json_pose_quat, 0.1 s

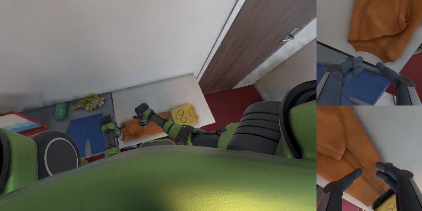R 347 54 71, 24 -16 -96, 90 -33 28, 30, tips 0 -24 145, 12 23 147, -12 23 147. L 273 283 75, 13 11 -99, -90 -40 -16, 30, tips 0 24 145, 12 -23 147, -12 -23 147. Base. Camera 88 -5 1037, 36 -4 -93, -12 -99 0
{"right": {"position": [0.347, 0.054, 0.071], "rotation": [0.136, 0.813, 0.563, 0.056], "gripper": 0.030, "thumb": [0.000, -0.024, 0.145], "index": [0.012, 0.023, 0.147], "middle": [-0.012, 0.023, 0.147]}, "left": {"position": [0.273, 0.283, 0.075], "rotation": [0.080, -0.835, 0.543, -0.026], "gripper": 0.030, "thumb": [0.000, 0.024, 0.145], "index": [0.012, -0.023, 0.147], "middle": [-0.012, -0.023, 0.147]}, "base": [0.000, 0.000, 0.000]}

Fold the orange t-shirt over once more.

{"right": {"position": [0.342, 0.079, 0.071], "rotation": [0.144, 0.855, 0.493, 0.072], "middle": [-0.012, 0.022, 0.147]}, "left": {"position": [0.289, 0.284, 0.074], "rotation": [0.091, -0.882, 0.461, -0.033]}}
